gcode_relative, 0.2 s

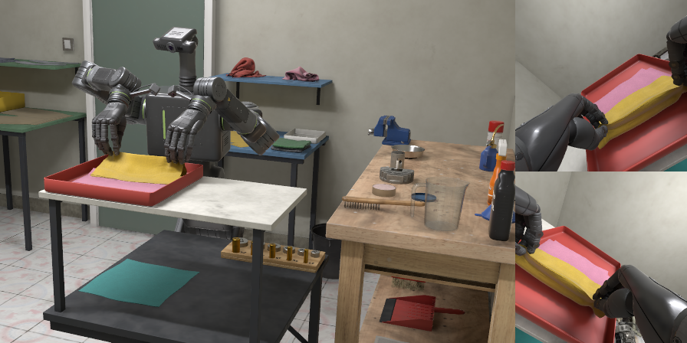R 681 15 383, 19 11 -98, 98 -6 18, 0, tips 14 41 125, 22 50 126, 3 50 125, -13 47 122, -28 49 109. L 703 192 382, 15 -15 -98, -98 14 -17, 0, tips 16 -45 122, 22 -57 125, 4 -54 124, -12 -52 122, -28 -54 110. Base. Camera 2230 745 767, -95 -20 -25, -22 98 3

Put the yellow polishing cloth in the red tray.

T1 G91 G1 X-1.3 Y-0.4 Z-2.3 A0.1 B0.5 C0.0 S0.4
T2 G91 G1 X-1.1 Y0.6 Z-1.6 A0.1 B0.5 C0.0 S0.0
